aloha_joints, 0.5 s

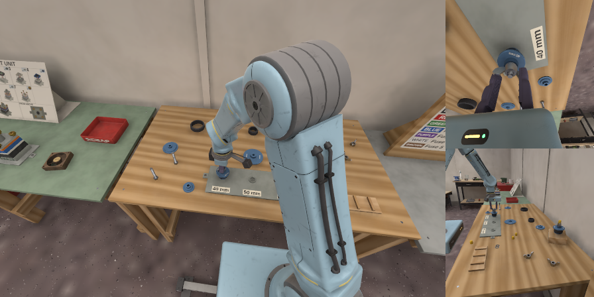R joints -40 26 -7 120 -4 39 -66, 406 245 85, -1 0 -100, -100 10 1, 32. Torso joints 508. Base. Camera 17 194 653, 65 8 -76, 12 -99 0
[-0.706, 0.462, -0.119, 2.099, -0.065, 0.686, -1.145, 0.45, 0.508, 0.000, 0.000, 0.000]

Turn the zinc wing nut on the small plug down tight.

[-0.977, 0.529, -0.458, 2.050, 0.195, 0.754, -0.295, 0.45, 0.509, 0.000, 0.000, 0.000]
